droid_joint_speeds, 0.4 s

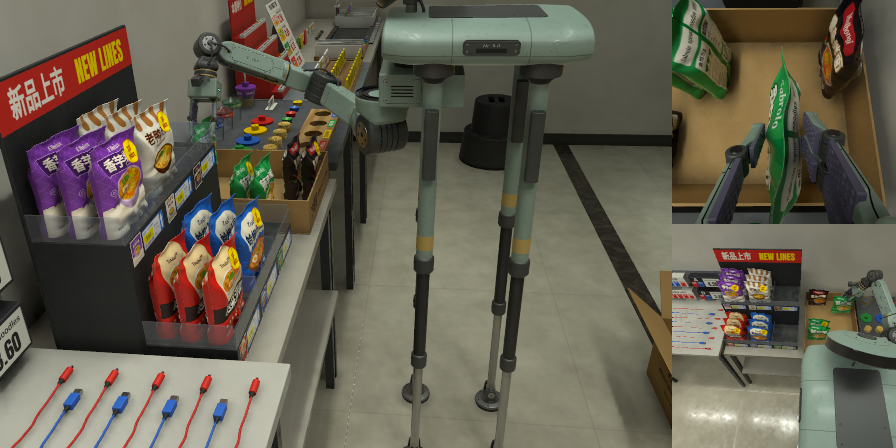R joints 62 92 -66 85 -62 100 -58, 739 -81 982, 0 50 -87, 100 -1 0, 39. Torso joints 600. Base. Camera 122 1597 1568, 13 -88 -46, -99 -13 -3

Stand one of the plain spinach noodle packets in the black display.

[0.01, 0.34, 0.21, 0.05, 0.33, 0.07, 0.28, 0.70, 0.003, 0.000, 0.000, 0.000]
